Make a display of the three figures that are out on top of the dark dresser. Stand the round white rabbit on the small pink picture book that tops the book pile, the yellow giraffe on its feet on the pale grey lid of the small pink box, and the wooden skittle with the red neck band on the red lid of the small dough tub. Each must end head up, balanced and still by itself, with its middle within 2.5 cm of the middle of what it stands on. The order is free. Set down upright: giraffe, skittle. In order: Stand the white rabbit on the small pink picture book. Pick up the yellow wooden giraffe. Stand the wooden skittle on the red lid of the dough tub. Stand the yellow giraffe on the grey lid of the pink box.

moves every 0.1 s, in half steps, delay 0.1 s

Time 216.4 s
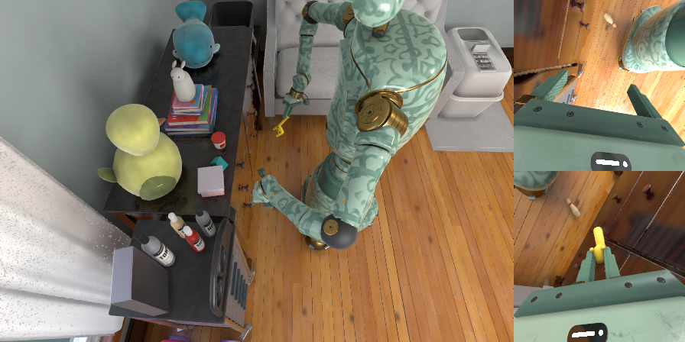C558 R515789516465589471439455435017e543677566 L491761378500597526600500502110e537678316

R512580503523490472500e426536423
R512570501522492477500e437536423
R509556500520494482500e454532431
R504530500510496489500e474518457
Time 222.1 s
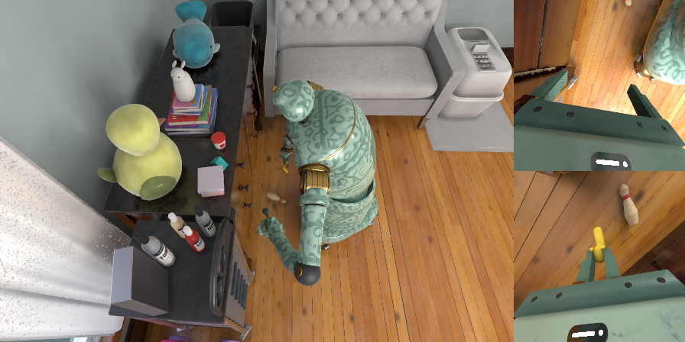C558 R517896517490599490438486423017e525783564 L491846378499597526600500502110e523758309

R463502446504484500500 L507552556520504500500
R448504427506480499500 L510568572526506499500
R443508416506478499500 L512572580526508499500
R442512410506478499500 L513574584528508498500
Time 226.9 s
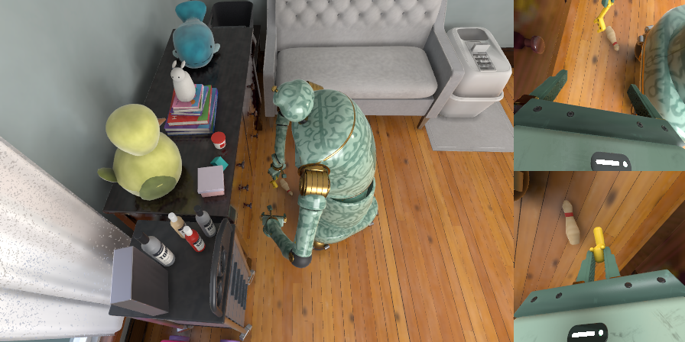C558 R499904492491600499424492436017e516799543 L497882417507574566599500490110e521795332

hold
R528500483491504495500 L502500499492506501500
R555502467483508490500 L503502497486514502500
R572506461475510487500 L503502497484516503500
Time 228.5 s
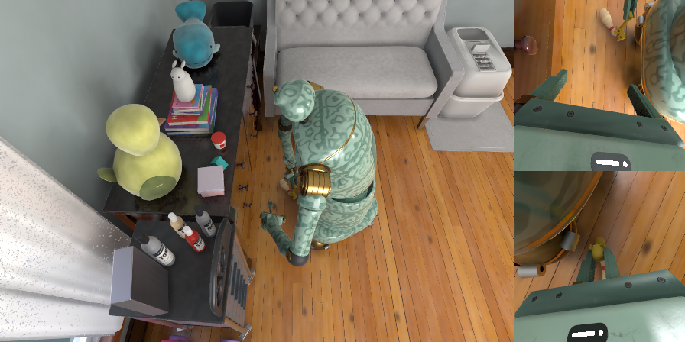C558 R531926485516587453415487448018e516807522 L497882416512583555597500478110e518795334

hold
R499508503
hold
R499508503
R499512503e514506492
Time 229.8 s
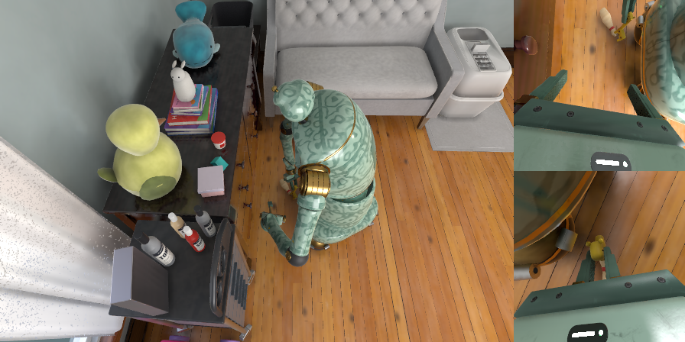C558 R531929484516587454415488448018e520810519 L497882416512583555597500478110e518795334

hold
hold
hold
hold
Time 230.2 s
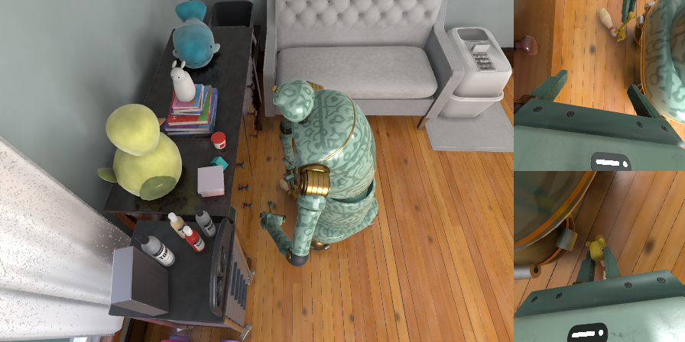C558 R531929485516587454415488448017e519809519 L497882417512583555597500478110e518795334

R499498503503500501500
hold
hold
hold
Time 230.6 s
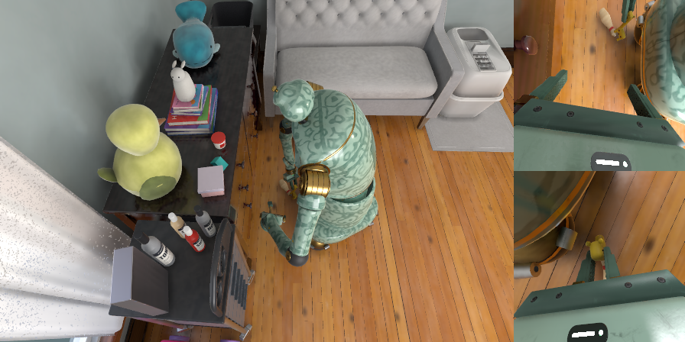C558 R531929485515588455415488448017e518809520 L497882417512583555597500478110e518795334

R502492499
R502486499
R500482500
R501476502
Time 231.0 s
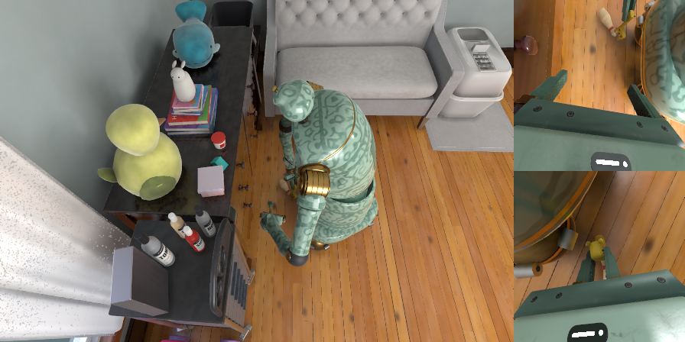C558 R531927485515588455415488448017e517808522 L497882417512583555597500478110e518795334

R501460502
R497442499
R489426494495504498500
R482416488492508497500
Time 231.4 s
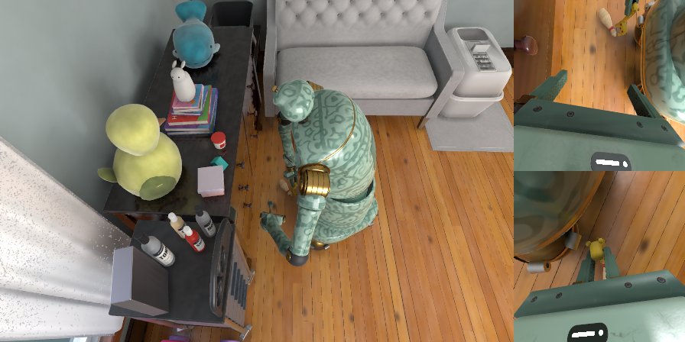C558 R531919485515588455415488448018e515803534 L497882417512583555597500478110e518795334

R475420483491512495500
R470426478488516492500
R470430476487518490500
R469432475488518492500
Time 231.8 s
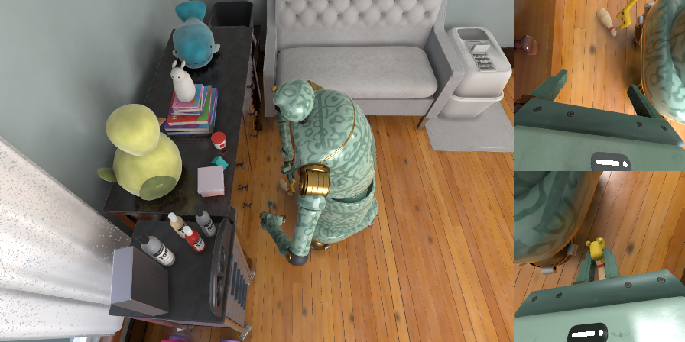C558 R525902482514585449411488456017e513794548 L497882417512583555597500478110e518795334

R470430472488518492500
R471430469488520492500 L502496504502500499488
R472432467486518493500 L506478517512496497500
R472434467486518493500 L508458533523492496487
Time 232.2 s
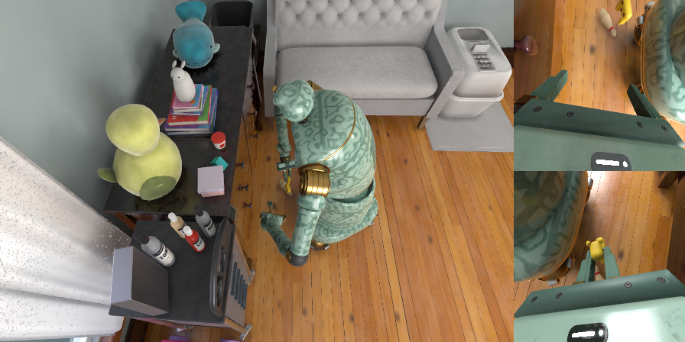C558 R518887476511579440405490470017e511787554 L497882417513583555597500478098e518795334

R473438464488518492500 L513448543529490496500
R472440462486518493500 L514444546531488495487
R472440462486518493500 L512442545531488495500
R472442462486518493500 L511442543529488496492
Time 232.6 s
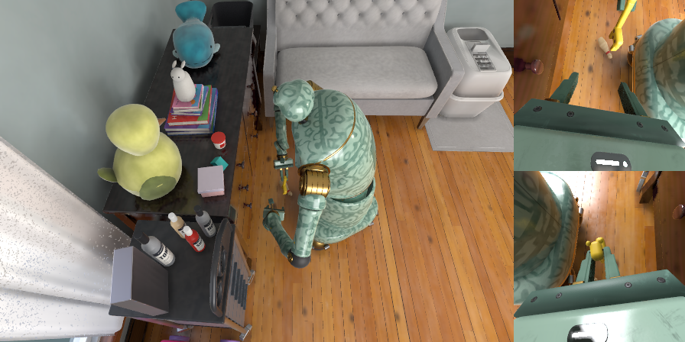C558 R512873468506573432401493484017e512783558 L499872425510570571599500485072e520794332

R474444461487518495500 L509450540527490497500
R474446461487518495500 L508460532523492498500
R475450463487516495500 L504476518
R479458468489514496500
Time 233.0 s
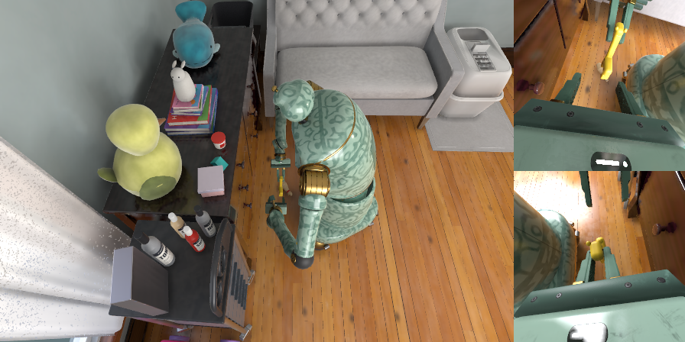C558 R506861459499566425400497498017e515784560 L501861434506555584600500493064e524794331

R489476481
R497492493497502499500
hold
hold
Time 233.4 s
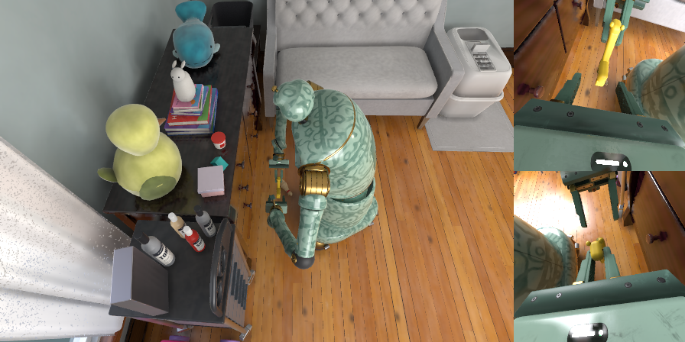C558 R503855455496562422400500505017e517785560 L501860435506553584600500493064e524794331

L510516526504500500500
L516534554509500500500
L515540563508498499500
L511538559506498499500
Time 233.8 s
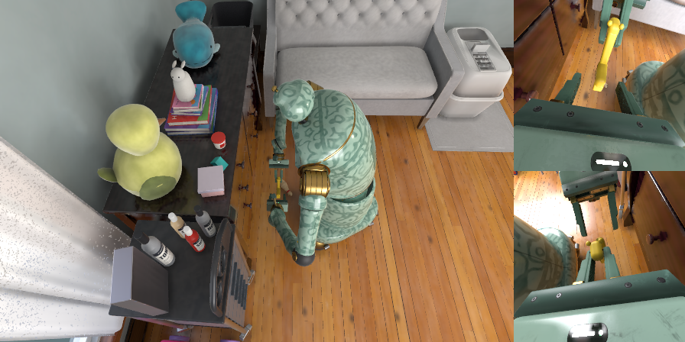C558 R503855455496562422400500505017e517785560 L503864441506550586600500493064e525798336

L508528547
L505518531
L501510517
L501506508
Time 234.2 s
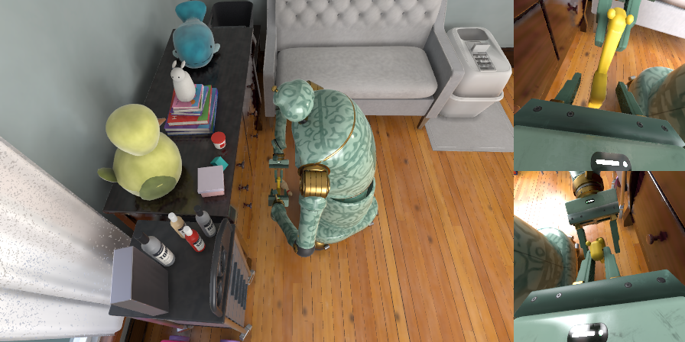C558 R503855455496562422400500505017e517785559 L505870451505548588600500494064e527805347

hold
hold
hold
L500498500500500500460
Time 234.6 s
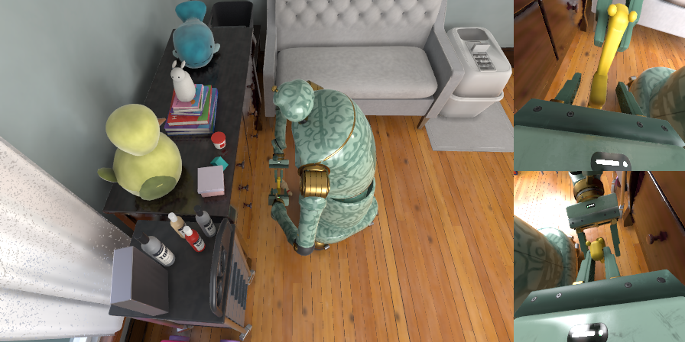C558 R503855455496562422400500505017e517785560 L505871452505548588600500494064e527806348

L500498500500500500460
L500500500500500500460
L501500502500500500476
hold
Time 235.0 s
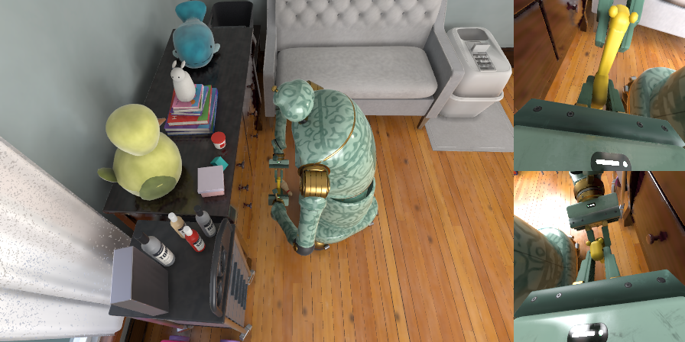C558 R503855455496562422400500505017e517785560 L504871452505548588600500494021e527806348

R500498500
hold
hold
R500498500501500502527
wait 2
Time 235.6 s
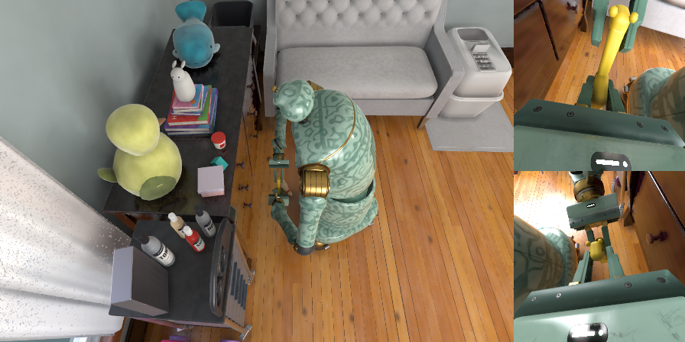C558 R503855455496562422400499504041e517785560 L505871452505548588600500494021e527806348

hold
R500498500506500499500
R500496500519500498500
R502496499530500498500
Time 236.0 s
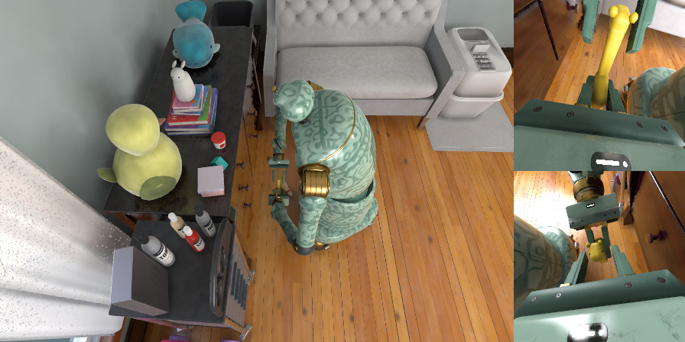C558 R503855455496564423400499504044e518785560 L505871452505548588600500494021e527806348

R502494499534502498500
R501494502534502498500
R499494503532500499500
R499494503532500499500e466514467
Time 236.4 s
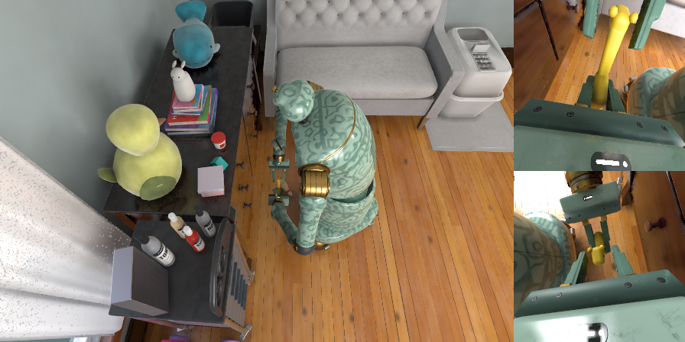C558 R503854455497582442400500505044e518789556 L505871452505548588600500494021e527806348

R501492502534500498500
R501492502533500496500
R501490502533500496500
R501492502528500498500
